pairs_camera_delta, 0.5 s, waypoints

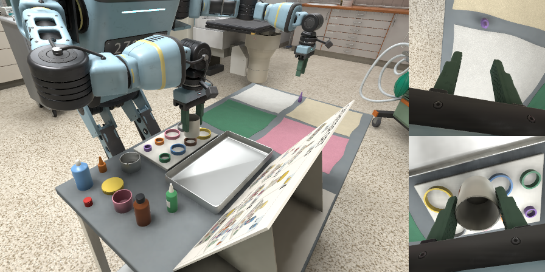R -36 -37 733, -4 84 54, -63 40 -66, 49. L 440 -292 1100, -2 84 54, -63 41 -67, 40. Base. Camera 472, 3 -84 -54

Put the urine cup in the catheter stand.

R: position x=+33 y=-29 z=+74 rotation rx=+0.0 ry=+0.0 rz=-0.1 grip=-3 | L: position x=+0 y=+0 z=+0 | base forward=+0 left=+0 turn_left=+0.0
